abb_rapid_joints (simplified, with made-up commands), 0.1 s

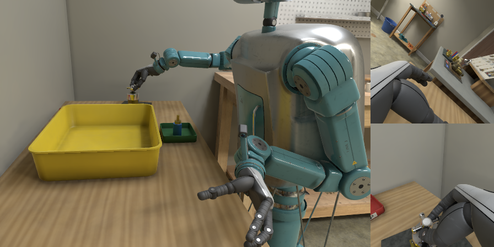R joints -35 69 50 117 46 -50 96, 509 -531 108, 56 32 -76, 49 -87 0, 9, tips 16 29 124, 15 62 125, 6 44 72. L joints -19 -1 -6 144 105 74 -22, 362 399 78, 88 46 -13, 47 -87 17, 96, tips 15 12 123, 21 -106 124, 4 -106 125. Torso joints 167. Base. Camera 522 797 390, -19 -93 -33, -98 18 4
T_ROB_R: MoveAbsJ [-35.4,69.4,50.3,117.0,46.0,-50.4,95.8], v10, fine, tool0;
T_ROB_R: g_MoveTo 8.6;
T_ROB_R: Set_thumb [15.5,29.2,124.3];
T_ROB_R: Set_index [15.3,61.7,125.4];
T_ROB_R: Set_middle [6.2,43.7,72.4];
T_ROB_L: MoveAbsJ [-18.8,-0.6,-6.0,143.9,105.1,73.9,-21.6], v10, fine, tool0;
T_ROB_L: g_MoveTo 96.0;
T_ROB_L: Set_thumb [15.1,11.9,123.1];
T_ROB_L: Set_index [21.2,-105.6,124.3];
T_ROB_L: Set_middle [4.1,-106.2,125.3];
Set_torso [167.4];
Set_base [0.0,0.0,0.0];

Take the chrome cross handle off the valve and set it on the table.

T_ROB_R: g_MoveTo 0.0;
T_ROB_R: Set_thumb [16.5,45.2,119.3];
T_ROB_R: Set_index [18.3,46.4,119.7];
T_ROB_R: Set_middle [6.2,43.7,69.4];
Set_base [-0.1,0.1,0.0];
